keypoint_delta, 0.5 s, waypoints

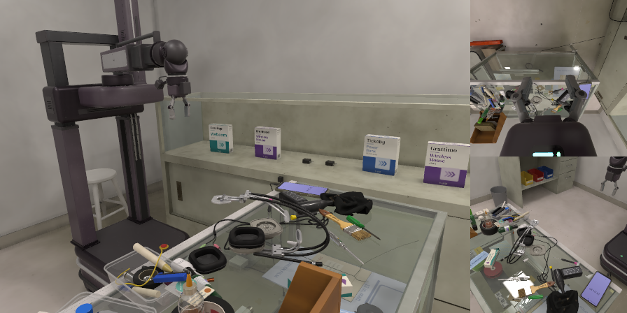R -181 132 1012, 0 100 0, 59 0 81, 53. Camera 396, -1 26 97, 100 3 0

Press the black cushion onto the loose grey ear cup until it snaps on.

R567500323535501508464501496
